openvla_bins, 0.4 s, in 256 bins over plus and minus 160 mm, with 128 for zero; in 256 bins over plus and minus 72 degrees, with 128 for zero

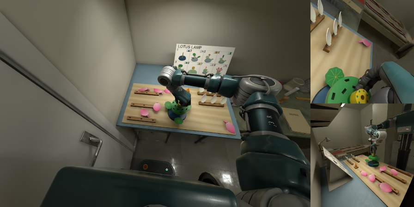R 158 -4 636, 0 54 84, 94 28 -18, 23, tips 14 27 124, 24 63 125, 6 66 126, -10 43 56, -22 42 51. Base. Head 7 58. Camera 684, 0 -53 -85

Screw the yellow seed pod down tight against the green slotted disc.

128 128 128 128 119 113 72 127 117 131 129 134 129 128 135 130 128 128 128 128 128 128 128 128 128 128 128
